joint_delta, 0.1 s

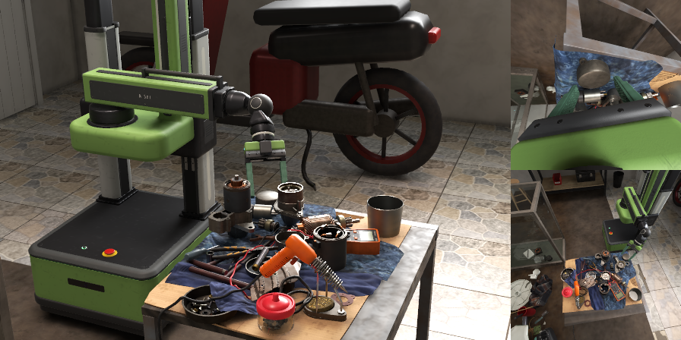R joints -87 8 -35 -70 64, 219 610 583, 56 32 -76, -50 87 0, 79. Torso joints 279. Camera 1964 1340 1435, -85 -37 -38, -40 92 -2

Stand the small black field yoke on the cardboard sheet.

R497498491502505500 T528
